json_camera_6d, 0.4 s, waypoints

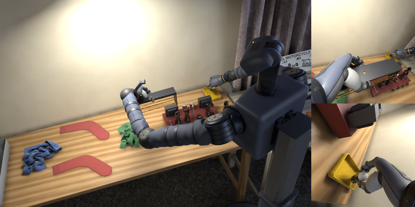R 408 -119 2171, -2 19 98, -98 19 -5, 22, tips 14 29 123, 23 65 125, 6 66 125, -10 43 55, -22 42 51. L -28 -38 1766, 70 41 58, 26 62 -74, 49, tips 15 -15 124, 21 -80 125, 4 -78 126, -12 -74 122, -28 -76 109. Base. Camera 1455, -11 -75 -66
{"right": {"position": [0.408, -0.119, 2.171], "rotation": [0.193, 0.965, -0.180, -0.981, 0.186, -0.052], "gripper": 0.022, "thumb": [0.014, 0.029, 0.123], "index": [0.023, 0.065, 0.125], "middle": [0.006, 0.066, 0.125], "ring": [-0.010, 0.043, 0.055], "little": [-0.022, 0.042, 0.051]}, "left": {"position": [-0.028, -0.038, 1.766], "rotation": [0.669, -0.670, -0.324, 0.257, 0.616, -0.744], "gripper": 0.049, "thumb": [0.015, -0.015, 0.124], "index": [0.021, -0.080, 0.125], "middle": [0.004, -0.078, 0.126], "ring": [-0.012, -0.074, 0.122], "little": [-0.028, -0.076, 0.109]}, "base": [0.000, 0.000, 0.000]}

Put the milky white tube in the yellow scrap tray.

{"right": {"position": [0.412, -0.094, 2.178], "rotation": [0.199, 0.963, -0.180, -0.980, 0.192, -0.058], "gripper": 0.008, "thumb": [0.015, 0.037, 0.122], "index": [0.023, 0.059, 0.124], "middle": [0.006, 0.062, 0.123], "ring": [-0.011, 0.044, 0.055], "little": [-0.022, 0.042, 0.051]}, "left": {"position": [-0.028, -0.038, 1.765], "rotation": [0.668, -0.669, -0.324, 0.257, 0.617, -0.744], "gripper": 0.034, "thumb": [0.017, -0.044, 0.118], "index": [0.021, -0.064, 0.123], "middle": [0.004, -0.070, 0.124], "ring": [-0.012, -0.074, 0.122], "little": [-0.028, -0.075, 0.110]}, "base": [0.000, 0.000, 0.000]}
